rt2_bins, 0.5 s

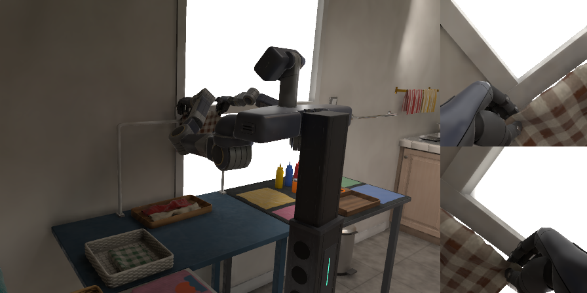R 686 -339 474, 57 -3 -82, 82 -5 57, 0, tips 16 43 123, 21 57 126, 4 57 125, -12 56 121, -27 55 109. L 716 -137 473, 56 -13 -82, -80 19 -58, 0, tips 16 -43 122, 21 -57 126, 4 -57 125, -12 -59 121, -28 -54 109. Base. Camera -634 997 706, 68 -70 -22, -71 -70 4

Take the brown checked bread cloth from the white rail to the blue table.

0 103 131 155 128 128 128 253 128 128 128 128 128 128 128 127 128 128 127 128 128 128 128 103 133 156 128 128 128 255 128 128 128 128 128 128 128 128 128 128 128 128 128 129 128 128 128 128
